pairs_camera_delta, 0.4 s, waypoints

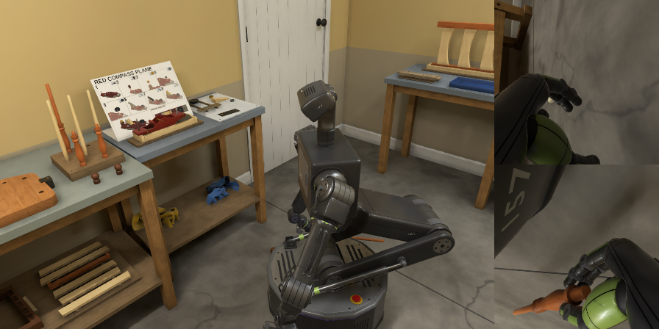R 435 382 1987, 100 7 -5, -3 87 49, 16, tips 16 26 124, 24 57 125, 5 57 125, -10 43 56, -22 41 51. L 196 777 1357, 52 82 23, 38 -47 80, 66, tips 15 -6 124, 24 -87 125, 6 -87 125, -10 -40 66, -21 -39 59. Base. Camera 1443, -7 -88 -48

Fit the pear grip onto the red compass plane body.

R: position x=+1 y=+0 z=+0 rotation rx=+0.1 ry=+0.0 rz=+0.0 grip=-14 thumb thumb_x=+3 thumb_y=+27 thumb_z=-9 index index_x=-4 index_y=-16 index_z=-6 middle middle_x=+1 middle_y=-12 middle_z=-6 ring ring_x=+1 ring_y=+0 ring_z=+0 little little_x=+0 little_y=+0 little_z=+0 | L: position x=+0 y=-1 z=+0 rotation rx=-0.2 ry=+0.0 rz=+0.1 grip=-1 thumb thumb_x=+0 thumb_y=+0 thumb_z=+0 index index_x=+0 index_y=+0 index_z=+0 ring ring_x=+0 ring_y=+0 ring_z=+0 little little_x=+0 little_y=+0 little_z=+0 | base forward=-30 left=-73 turn_left=-8.2
